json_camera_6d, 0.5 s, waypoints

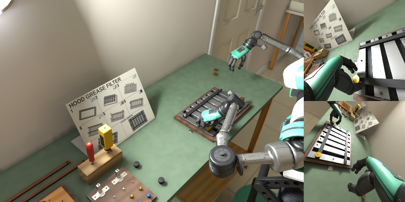R 510 -198 1608, -1 77 63, -93 22 -28, 37, tips 15 21 124, 24 73 126, 7 73 125, -10 40 66, -21 39 60. L 278 130 1347, -1 78 62, 97 16 -18, 37, tips 21 -19 125, 24 -71 126, 7 -71 125, -10 -40 66, -21 -39 60. Base. Camera 991, 1 -78 -62
{"right": {"position": [0.510, -0.198, 1.608], "rotation": [0.361, 0.592, -0.721, -0.933, 0.223, -0.284], "gripper": 0.037, "thumb": [0.015, 0.021, 0.124], "index": [0.024, 0.073, 0.126], "middle": [0.007, 0.073, 0.125], "ring": [-0.010, 0.040, 0.066], "little": [-0.021, 0.039, 0.060]}, "left": {"position": [0.278, 0.130, 1.347], "rotation": [0.245, -0.602, 0.760, 0.970, 0.163, -0.183], "gripper": 0.037, "thumb": [0.021, -0.019, 0.125], "index": [0.024, -0.071, 0.126], "middle": [0.007, -0.071, 0.125], "ring": [-0.010, -0.040, 0.066], "little": [-0.021, -0.039, 0.060]}, "base": [0.000, 0.000, 0.000]}

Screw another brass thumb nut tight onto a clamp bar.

{"right": {"position": [0.510, -0.198, 1.608], "rotation": [0.361, 0.592, -0.721, -0.933, 0.224, -0.283], "gripper": 0.037, "thumb": [0.015, 0.021, 0.124], "index": [0.024, 0.073, 0.126], "middle": [0.007, 0.073, 0.125], "ring": [-0.010, 0.040, 0.066], "little": [-0.022, 0.039, 0.059]}, "left": {"position": [0.283, 0.134, 1.343], "rotation": [0.244, -0.600, 0.762, 0.970, 0.162, -0.183], "gripper": 0.033, "thumb": [0.015, -0.022, 0.125], "index": [0.024, -0.071, 0.126], "middle": [0.007, -0.071, 0.125], "ring": [-0.010, -0.040, 0.066], "little": [-0.021, -0.039, 0.060]}, "base": [0.000, 0.000, 0.000]}
